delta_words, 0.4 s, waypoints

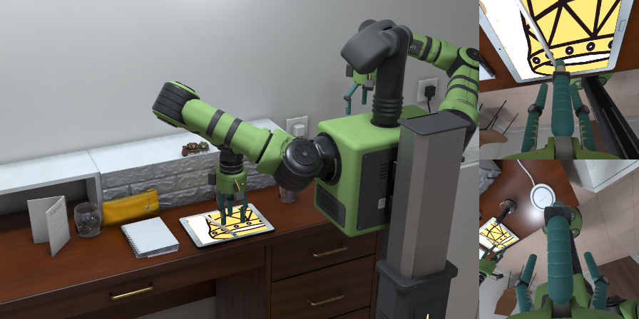R 357 697 1786, 0 100 0, 91 0 41, 102. L -26 929 1587, 0 100 0, 75 0 66, 47. Camera 993, 0 43 90, 100 1 0

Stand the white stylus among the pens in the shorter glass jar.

R right 0 L right 1 down 39 near 2 cw 1 close 2
